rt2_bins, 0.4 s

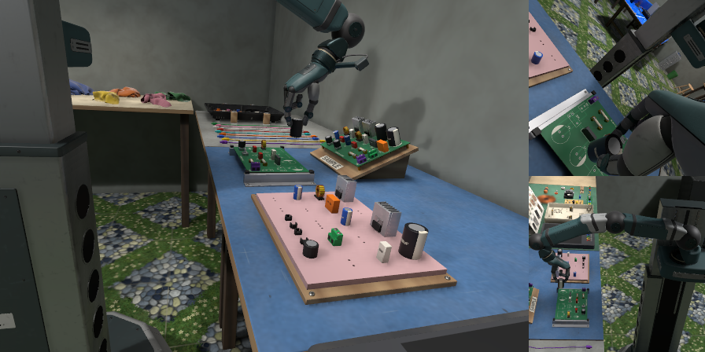R 76 -571 935, 11 -3 -99, -19 98 -5, 14, tips 15 27 124, 15 67 125, 6 45 63. Base. Camera -645 -337 1044, 92 -21 -33, -19 -98 8

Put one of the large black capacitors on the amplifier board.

0 131 134 95 129 126 131 255 128 128 128 128 128 128 128 128 128 128 128 128
